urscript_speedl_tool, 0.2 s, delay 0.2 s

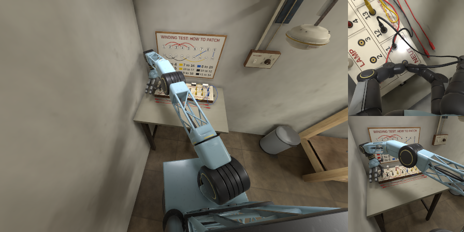R -134 723 846, 23 91 -34, -69 -9 -72, 3, tips 0 -14 157, 30 125 156, 0 12 162, -30 126 155. Base. Camera 787, 0 81 59, 100 0 0

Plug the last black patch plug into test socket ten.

speedl(in_tool([-0.011, -0.002, 0.025, 0.00, 0.00, 0.00]), a=5)
rq_move(255)
set_thumb([0.000, 0.000, 0.000])
set_index([0.000, 0.000, 0.000])
set_middle([0.000, 0.000, 0.000])
set_ring([0.000, 0.000, 0.000])
set_base([0.000, 0.000, 0.00])
